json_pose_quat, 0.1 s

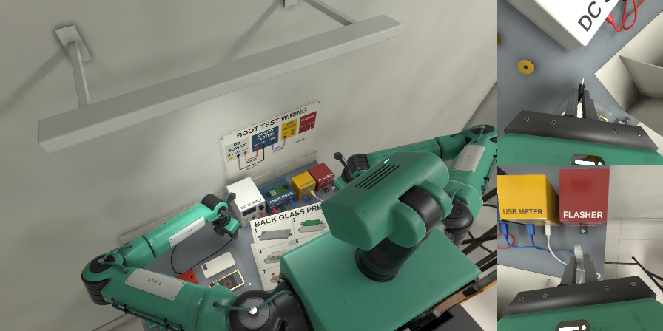R 446 -309 89, 23 5 -97, 20 -98 0, 15. L 462 170 79, -14 -19 -97, -86 -46 21, 9. Base. Camera -43 288 1108, 59 -24 -77, -43 -90 -5
{"right": {"position": [0.446, -0.309, 0.089], "rotation": [0.011, -0.988, -0.100, -0.118], "gripper": 0.015}, "left": {"position": [0.462, 0.170, 0.079], "rotation": [0.117, 0.854, -0.507, -0.010], "gripper": 0.009}, "base": [0.000, 0.000, 0.000]}

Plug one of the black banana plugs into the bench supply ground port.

{"right": {"position": [0.454, -0.328, 0.065], "rotation": [0.001, -0.993, -0.018, -0.119], "gripper": 0.000}, "left": {"position": [0.459, 0.150, 0.075], "rotation": [0.155, 0.910, -0.384, -0.007], "gripper": 0.000}}
